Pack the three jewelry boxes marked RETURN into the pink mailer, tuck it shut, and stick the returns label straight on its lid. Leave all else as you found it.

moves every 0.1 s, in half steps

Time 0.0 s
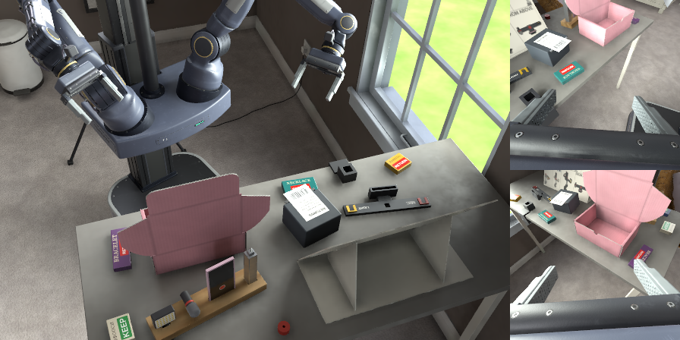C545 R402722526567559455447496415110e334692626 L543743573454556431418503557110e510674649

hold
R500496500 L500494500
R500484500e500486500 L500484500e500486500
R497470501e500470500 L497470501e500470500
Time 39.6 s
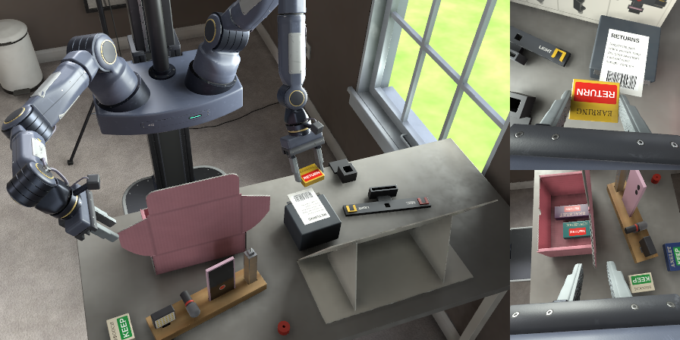C545 R421736437550585516531500405034e361711496 L537765506524586456412500453064e521647572

L398492454500508500500
L396490454500506500500
L396490452500506500500
L398490452500506500500
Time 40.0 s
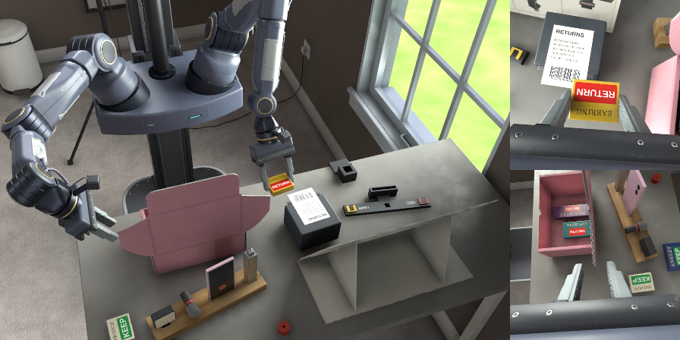C545 R421736437550585516531500405034e361711496 L515763496521587455409500458064e512647564

L398490452498508500500
L400492455498508500500
L398492454500506500500
L400490455500506500500
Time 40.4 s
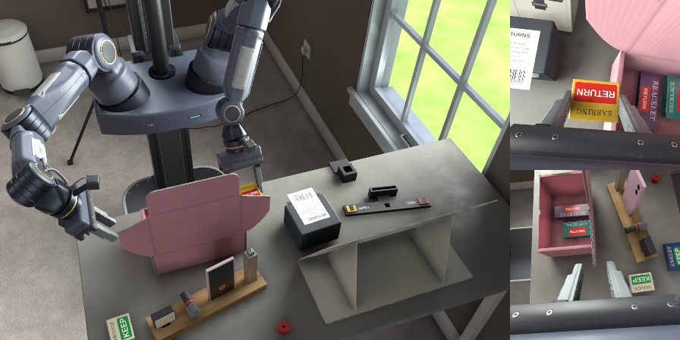C545 R421736437550585516531500405034e361711496 L496762487520586453408500462064e503649556

L398490453500508502500
L398490452498508502500
L398490453498506500500
L402494449500506500500
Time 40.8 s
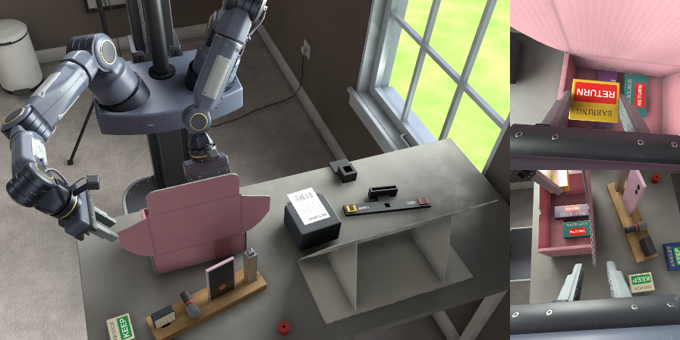C545 R421737437550585516531500405034e361711496 L474760476517586453406500466064e493653548

L413500447
L439506450498504502500
L465508461
L489504478
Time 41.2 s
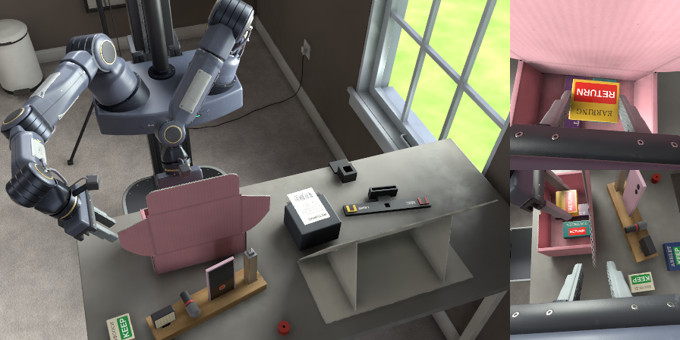C545 R420737437551585516531500405034e361711496 L458762464515586452405500469064e486661541

L497500493500500500500
hold
hold
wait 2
L504498503
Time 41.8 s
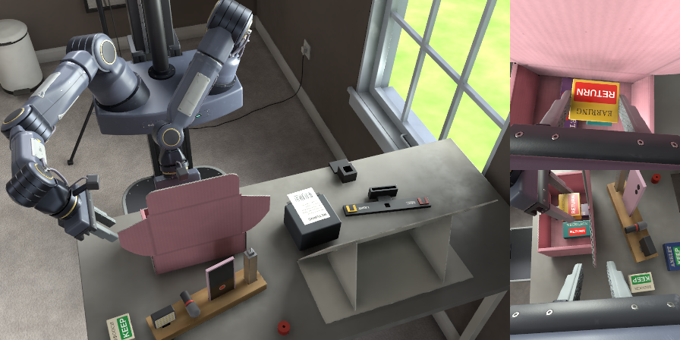C545 R420737437551585516531500405034e361711496 L457762463515586452405500469064e486662540

L506498503
hold
hold
hold
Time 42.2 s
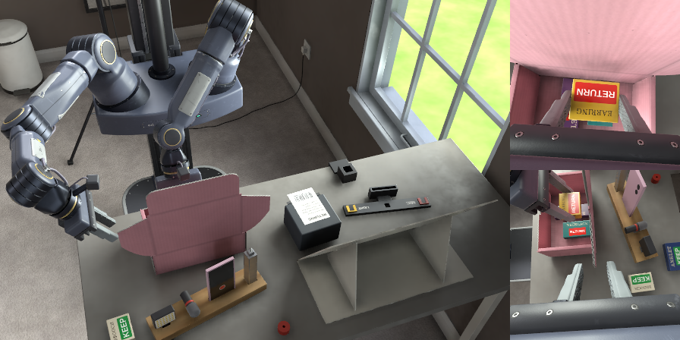C545 R420737437551585516531500405034e361711496 L458762463515586452405500469064e486662540

L499512504
L499528504
L499550504
L502566502
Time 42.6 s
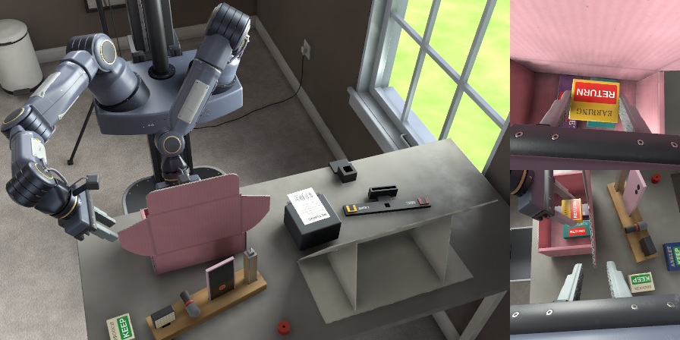C545 R420736437551585516531500405034e361711496 L457768463516587452405500469064e484664538

L502570502500500500500
L502564502
L500548502
L501532504500500500515
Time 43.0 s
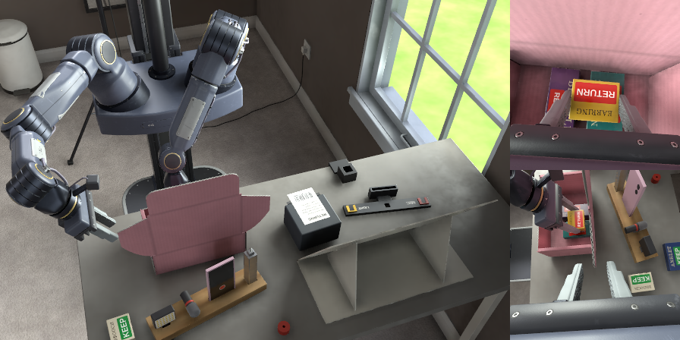C545 R420737437551585516531500405034e361711496 L457782463516587453405500469064e481672533

L502516502
L502504502
hold
hold
hold
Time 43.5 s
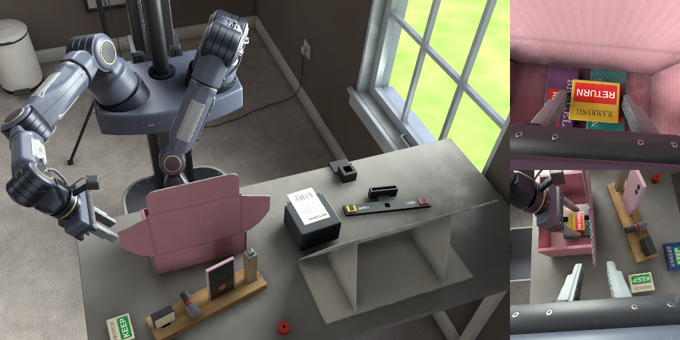C545 R420736437551585516531500405034e361711496 L457784463516587453405500469079e480674532

L502478502
L502456502
L502426502
L503406505500502500460
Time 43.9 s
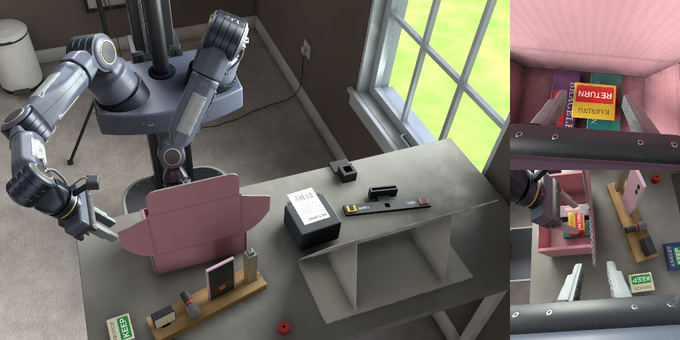C545 R420737437551585516531500405034e361711496 L458775463516587453405500469079e482669535

L513396508498508502460
L529406512496516501460
L546420517493524503462
L555432522493532505500
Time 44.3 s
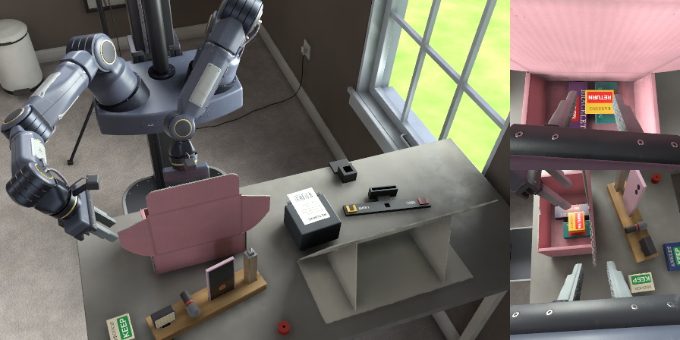C545 R420737437551585516531500405034e361711496 L463755465509585449402498480043e494656545

L561438525493536505500
L561438525491538505500
L561440525491538505500
L561442525491536503500
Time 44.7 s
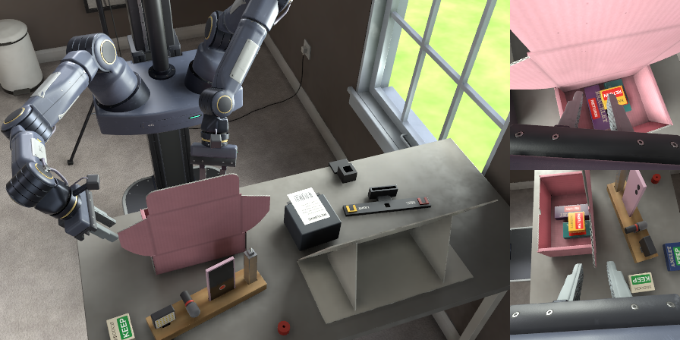C545 R421736437551585516531500405034e361711496 L475742470491582444400494507034e514650560

L561440525491536503500
L559440525491538505500
L561440525493538505500
L563438527491538503500
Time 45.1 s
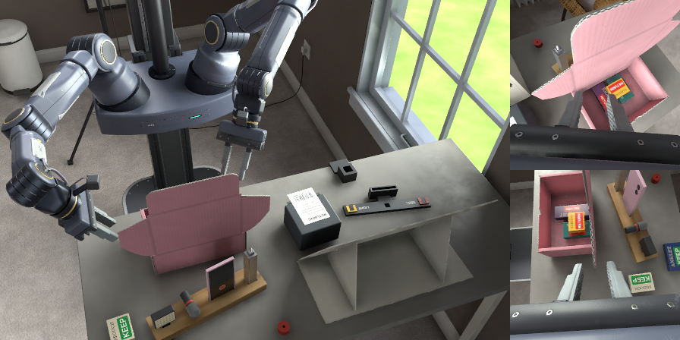C545 R421736437551585516531500405034e361711496 L488730475474578444406493533034e534655575

L560438529492538503500
L561438527491538505500
L555442522491538505500
L546446515491538505500
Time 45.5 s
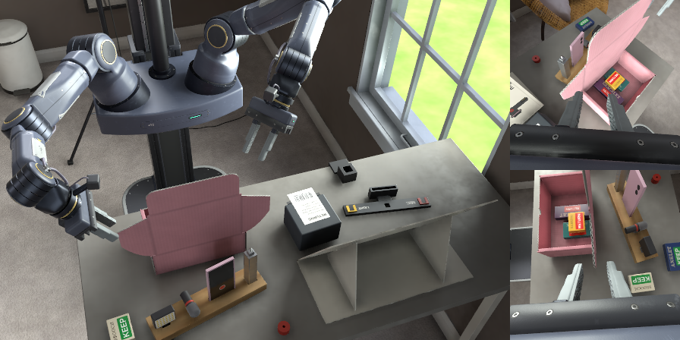C545 R421736437550585516531500405034e361711496 L501717481457574448418493557034e548665586

L534452505491538505500e538570487
L519460493491538505500e525568465
L503470478491538503500e507556442
L485476463492538503500
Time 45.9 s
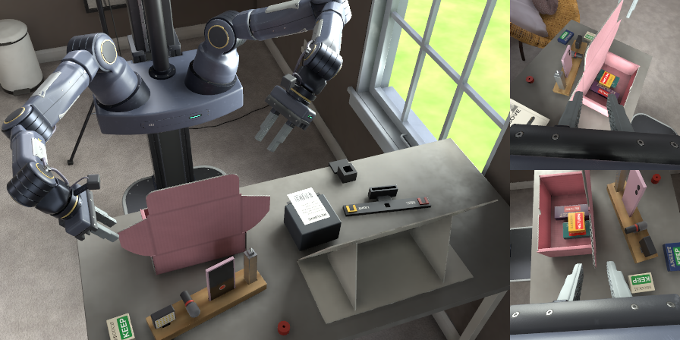C545 R421737437550585516531500405034e361711496 L506708479442569458438495578034e553678581

L469486449491536503500
L457494437491536505500
L447500432493534505500
L443506437493530503500
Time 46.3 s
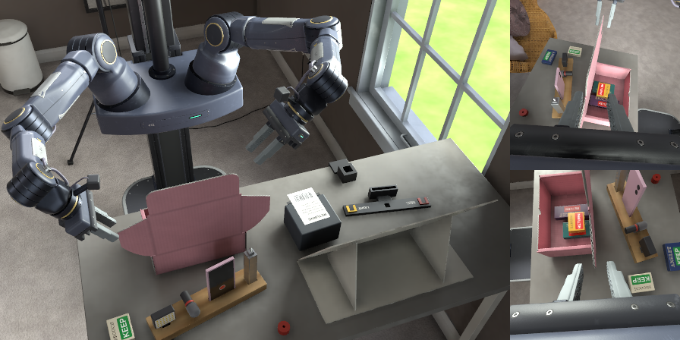C545 R421736437550585516531500405034e361711496 L499707468431566469458498591034e545687560

L448514456494520501500
L461522478
L482514495
L496504501
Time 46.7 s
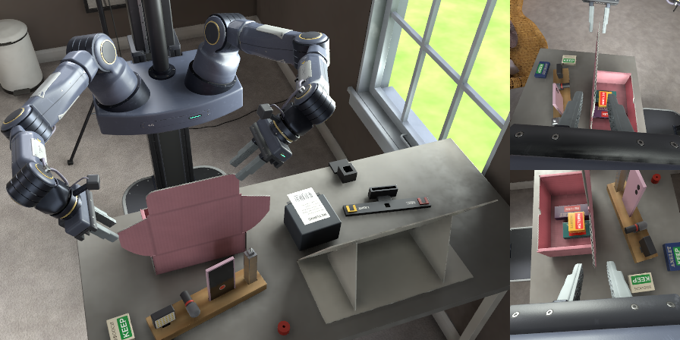C545 R421736437550585516531500405034e361711497 L489710460427564476469500595034e538690550

hold
L500498502
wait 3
L498498502
hold
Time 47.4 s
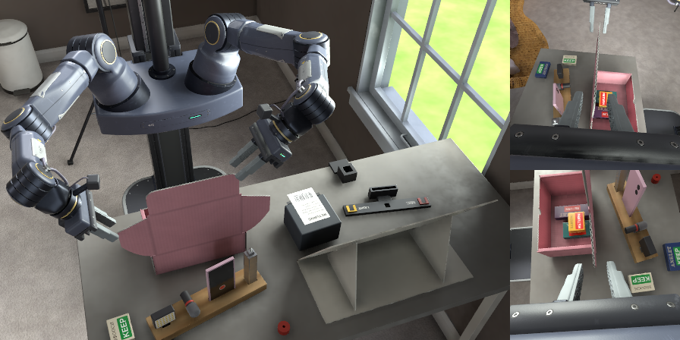C545 R421736437550585516531500405034e361711497 L489710460427564476469500595034e538690550

hold
hold
hold
Le498516490
L499498504e498526486
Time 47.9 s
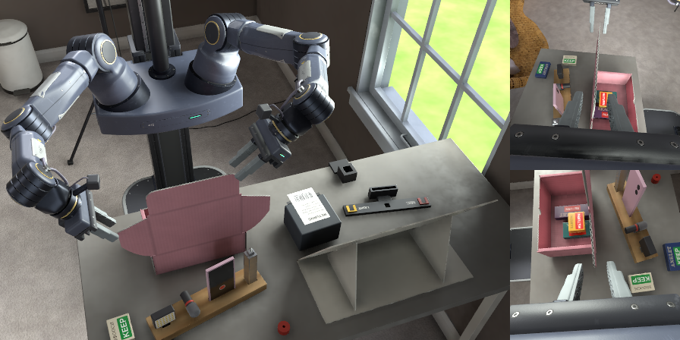C545 R421736437550585516531500405034e361711497 L489710460427564476469500595034e538691550

Le498534486
Le496536485
Le492538483
hold
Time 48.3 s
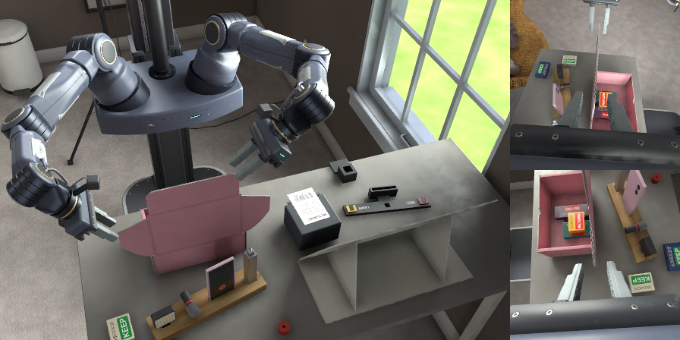C545 R421737437550585516531500405034e361711497 L489710460427564476469500595034e538699548

hold
hold
hold
R507510505 L492508499
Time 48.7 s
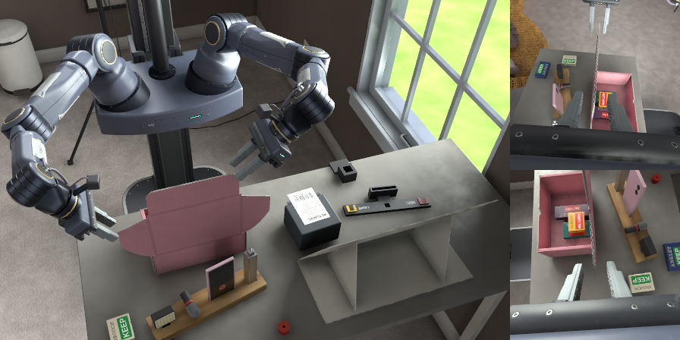C545 R421736437550585516531500405034e361711497 L489710460427564476469500595034e538699548

R517524509 L481518495
R527540512 L467530491500502500500
R530546513 L459534490
R529542512 L463532490
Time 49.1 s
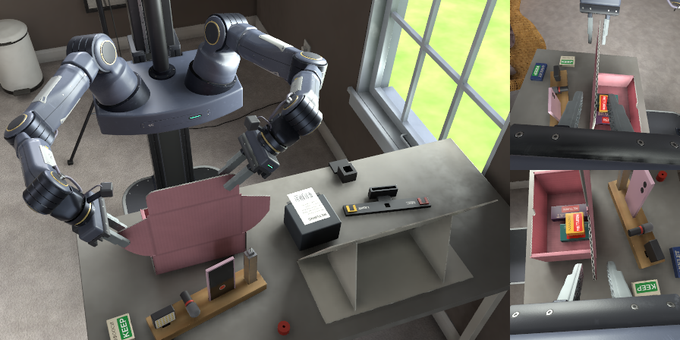C545 R426744439550585516531500405034e361716497 L483716457427564477470500595034e536703545

R521530509500502500500 L475522494
R513516506 L486512498
hold
hold
R499498504500500500466 L502498502500500500466
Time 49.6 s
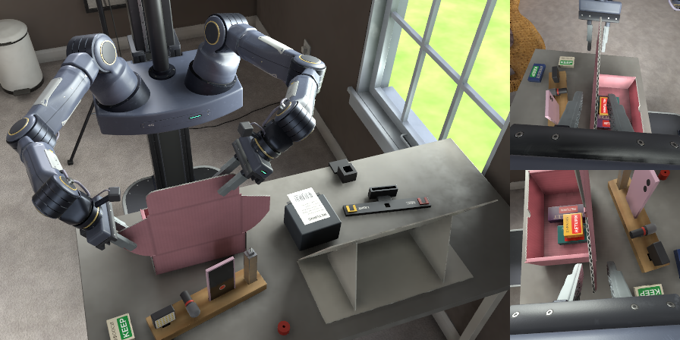C545 R429749440551585516530500405034e361719497 L479720456427564477470500595034e535704544

hold
hold
hold
L499498504
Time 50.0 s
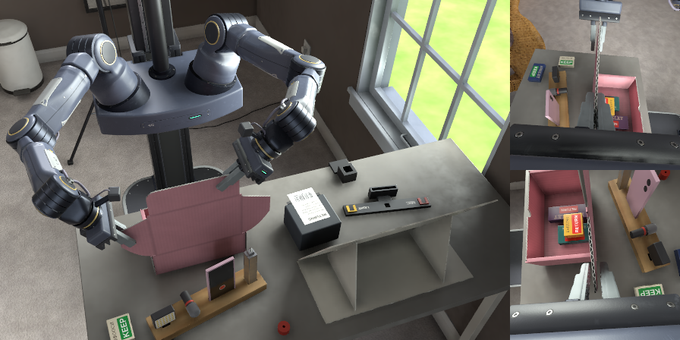C545 R429749440551585516530500405007e361719497 L479719456427564477470500595003e535704544

hold
hold
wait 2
L497498506490500497500
L496498512479500493500
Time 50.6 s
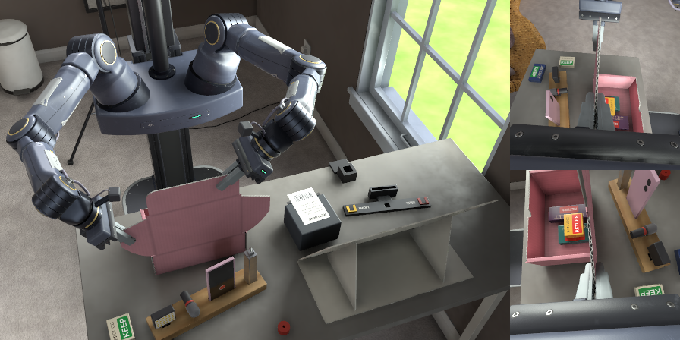C545 R429749440551585516530500405002e361719497 L479719456427564476470501595002e536704545

L496500516471500492500
L496502516465500489500
L496502516463500488500
L495504518463500488500
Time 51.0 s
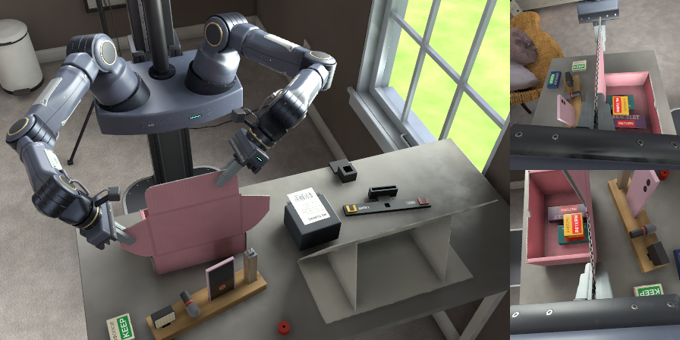C545 R429749440551585515530499405002e361719497 L478720459432562462470524592002e544707553

L496504516463502488500e528528532
L496506516463502488500
L496508514463502488500
L496510516461500488500
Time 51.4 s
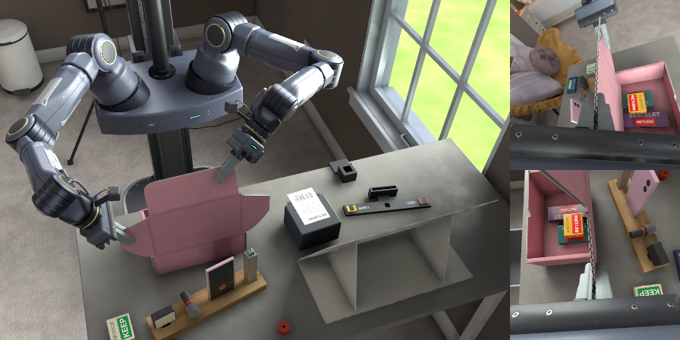C545 R429749440551585515530499405002e361719497 L477721462438555444474552581002e550711561

L496510514461500488500
L498510514463502488500
R500498502 L499512510465502489500
L499514510463500488500
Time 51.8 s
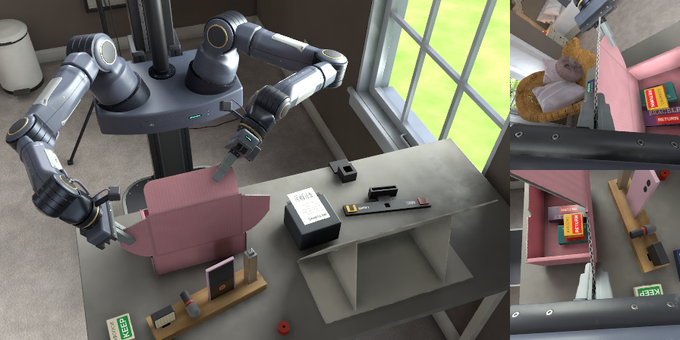C545 R429748440551585515530499405002e361719497 L477723464441544432479572566002e554716568

L499514510463500488500
L499516510465500489500e507544523
L499516510465502489500e501554520
L499516508465502489500e497562520
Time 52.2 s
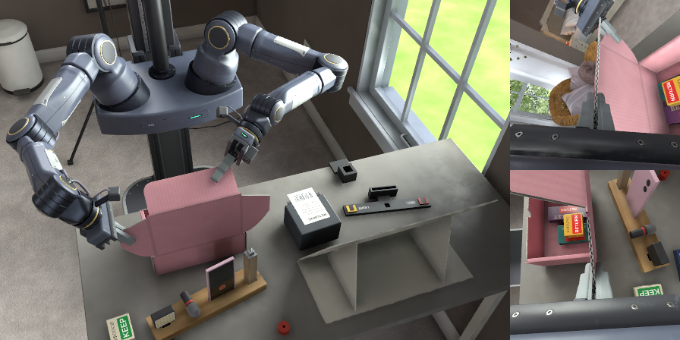C545 R429749440551585516530499405002e361719497 L476726466445527421487591540002e556724573

L499516508465500489500e493564519
L499518506465500489500e491564519
L499518504465502489500e487562518
L499518504465502489500e485558518
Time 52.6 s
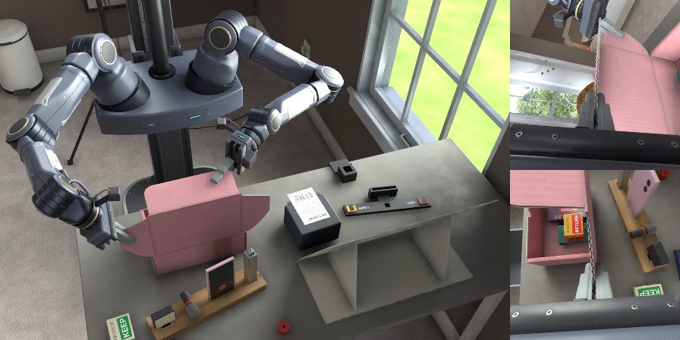C545 R429749440551585516530499405002e361719497 L476729467447510416496599515002e553739578

L499516504471500492500e489542517
L500514502477500493528e492526511
R500498502502500500500 L502506500492502499500e500502502
L502500500510502503500e507480495
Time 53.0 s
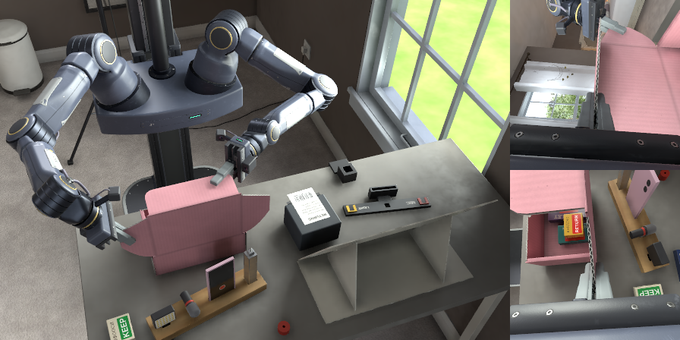C545 R429749440551585515530499405002e361719497 L476731468447498415501600498002e551747580

Re508504499 L502492500525500508500
L500488500533500511500
L500484500537500512500
L502484500539500512500
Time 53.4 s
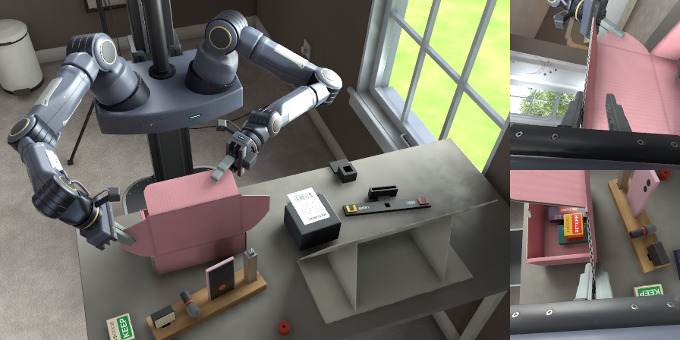C545 R429749440551585516531500405002e362719497 L476729467446513417493598519031e554737577

L504482501539500512500
L508482503537500512500
L517474511537500512500
L527466520537500512500
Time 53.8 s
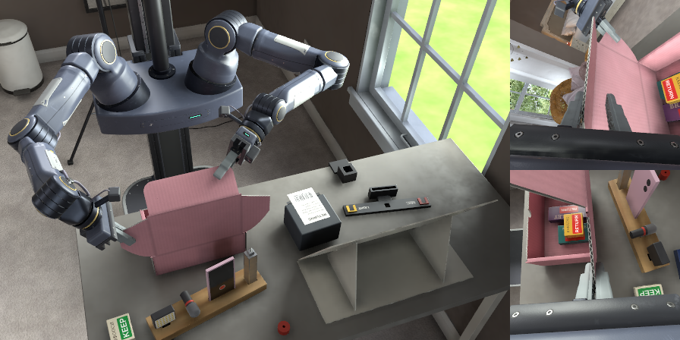C545 R429749440550585516531500405002e362719497 L478725468445531423485588546030e557720575

L532460529537500512500
L538460532537500512504
L539474524537500510500
L543492512538498506500
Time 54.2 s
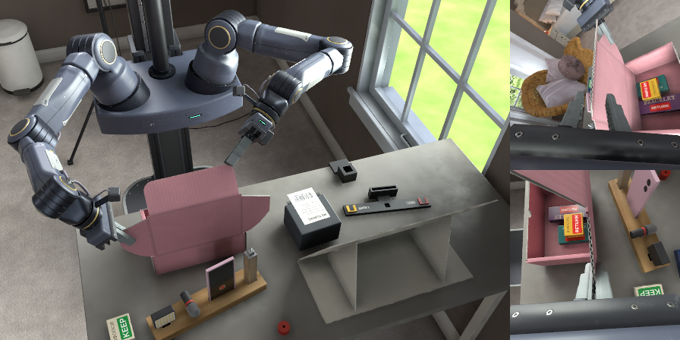C545 R429749440550585516530500405002e362719497 L485718473442544431479573565030e559710578

L542510500538496502500
L544522492538496500500
L546526491539494498500
L544526490537494495500
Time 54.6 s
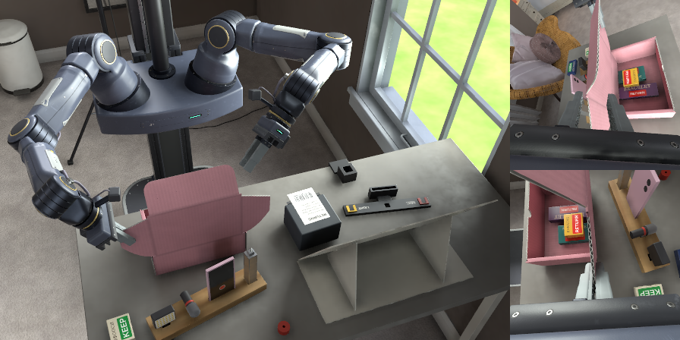C545 R429749440550585516531500405002e362719497 L494721472443561445476551582034e557704574

L544528490537494495500
L546526491539494498500
L546526491539494498500
L544526492537494495500
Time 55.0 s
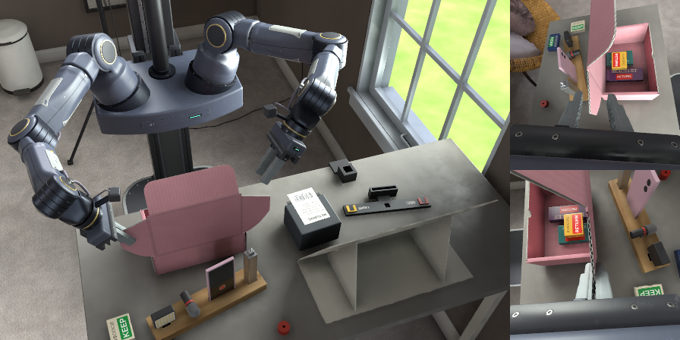C545 R429749440550585516531500405002e362719497 L504726470446576463473527593034e552700565

L544526492537494495500
L540528492535494497500
L517532494525496498500
L499536496512498498500
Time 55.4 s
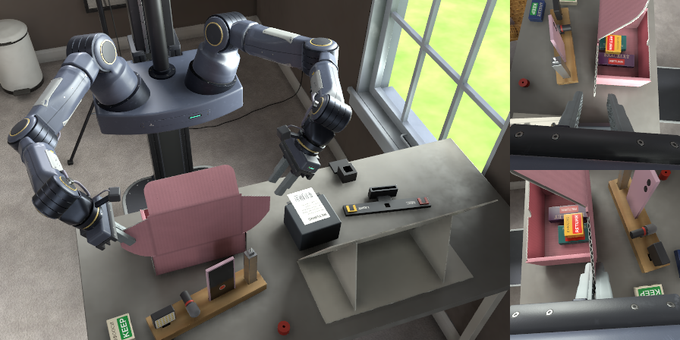C545 R429749440550585516531500405002e362719497 L513734467449584483470501595034e544698555

L492524497
hold
hold
L500498502500500500500
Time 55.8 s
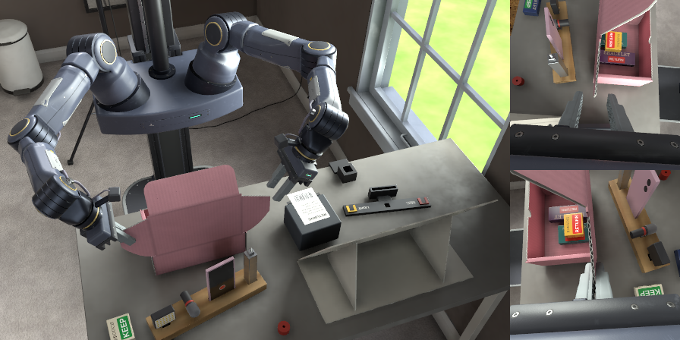C545 R429749440550585516531500405002e362719497 L512737467449585484470500595034e544700554

hold
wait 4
R499496504
hold
L499498504
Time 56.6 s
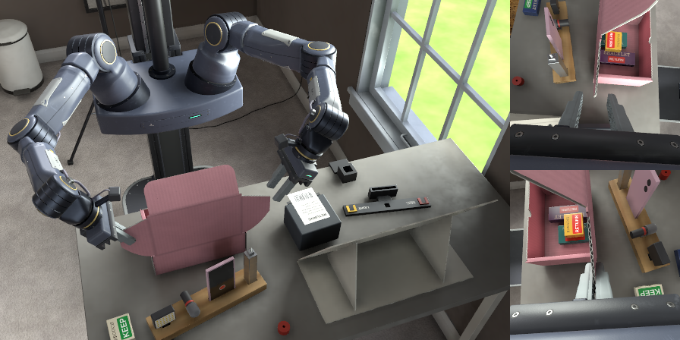C545 R429748440550585516530500405002e362719497 L512737467449585484470500595034e543700554

hold
hold
L492510499
L484522498
L475538494
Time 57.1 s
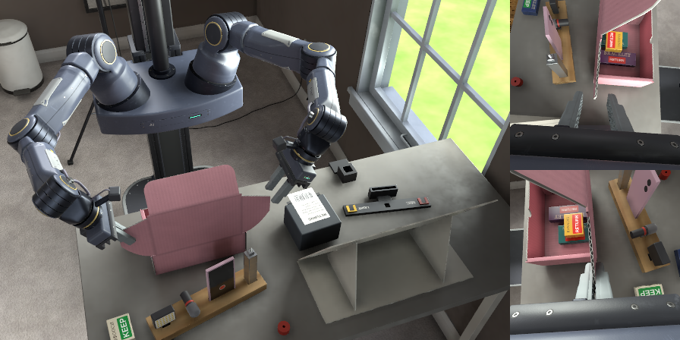C545 R429748440550585516530500405002e362719497 L511738466449585484470500595034e543701553

L473546494
L473542494
L480528497
L490514501
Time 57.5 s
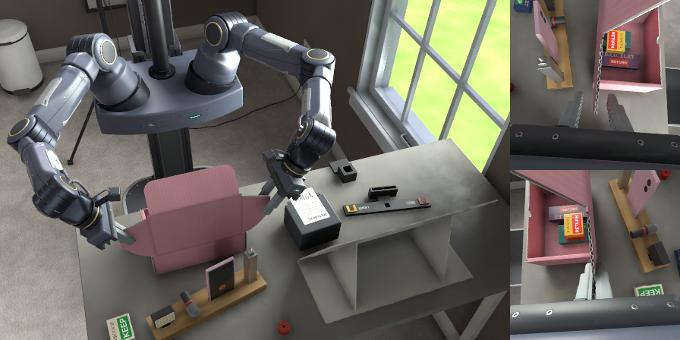C545 R429748440550585516531500405002e362719497 L505748465449585484470500595034e543705552

hold
hold
L500498502498500500466
hold
